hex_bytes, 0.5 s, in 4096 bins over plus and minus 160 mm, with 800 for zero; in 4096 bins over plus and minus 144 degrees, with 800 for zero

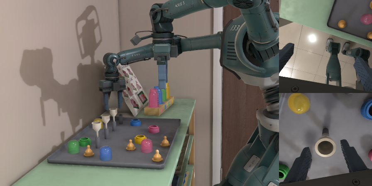R -128 350 1553, 0 100 0, 88 0 48, 54. L 69 175 1100, 0 100 0, 12 0 99, 110. Base. Camera 468, -1 19 98, 100 3 0

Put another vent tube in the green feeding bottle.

803804827800800800B25800800800800800800000800800800
